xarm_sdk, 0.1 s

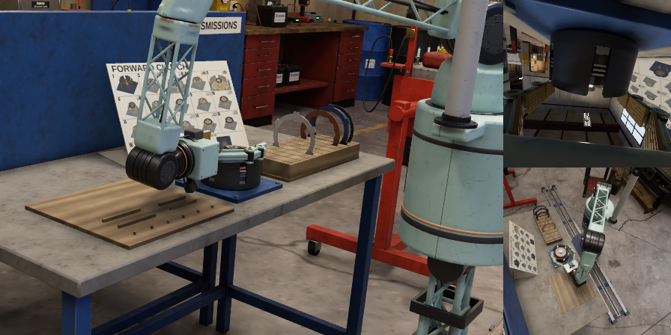R 530 242 105, 9 -100 -1, 100 9 0, 156. Camera -522 1673 535, 55 -79 -27, -81 -59 8
arm.set_servo_cartesian([530.1, 242.1, 104.6, 169.2, 89.4, 84.5])
arm.set_gripper_position(753)

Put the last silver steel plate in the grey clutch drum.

arm.set_servo_cartesian([530.0, 216.9, 125.6, 178.8, 83.9, 93.5])
